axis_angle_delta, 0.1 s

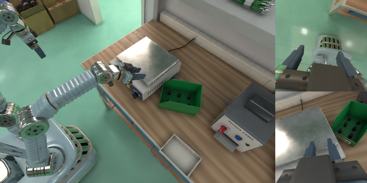R 693 -311 165, 77 -24 -59, -29 -96 0, 36. L 425 203 186, 0 0 -100, 0 -100 0, 94. Camera 343 -639 806, 36 36 -86, 67 -74 -3

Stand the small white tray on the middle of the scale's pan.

right position: -2.5 -4.0 -0.6; rotation: -0.04 0.00 -1.00 10.0
left position: 0.0 0.0 0.0; rotation: 0.00 -1.00 -0.01 0.1
